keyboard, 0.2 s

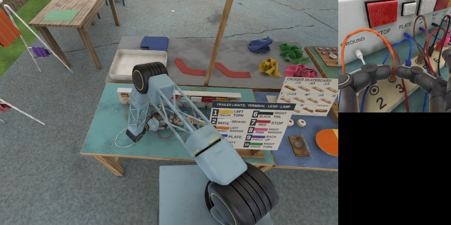R -43 999 633, 61 35 71, 75 2 -66, 4, tips 0 -17 158, 30 95 176, 0 10 161, -30 94 177. Base. Head -2 57. Camera 1912, 0 83 55, 100 0 0

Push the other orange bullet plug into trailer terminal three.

> x4
